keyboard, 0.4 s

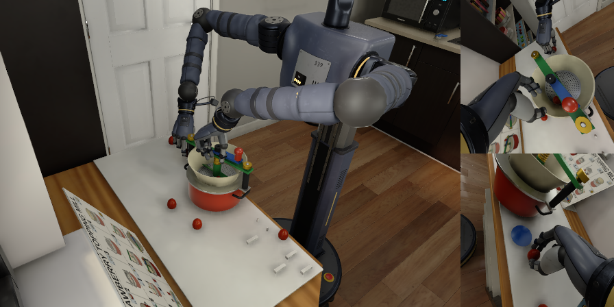R -113 778 1067, -1 100 1, -5 1 -100, 23, tips 15 27 124, 24 64 126, 6 65 125, -10 41 65, -22 39 58. L -6 614 817, 13 99 -11, 75 -17 -64, 32, tips 15 -23 125, 24 -70 126, 6 -70 126, -10 -42 64, -22 -41 58. Camera 827, 4 59 81, 100 -6 0

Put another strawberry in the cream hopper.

R> d4 r85 s13 i2 q12 x16 index 0 -1 -1 middle 0 -2 -1 ring 0 0 -2 little 0 1 -2 L> a29 f34 s58 i3 e7 j3 ring 0 1 1 little 1 1 1
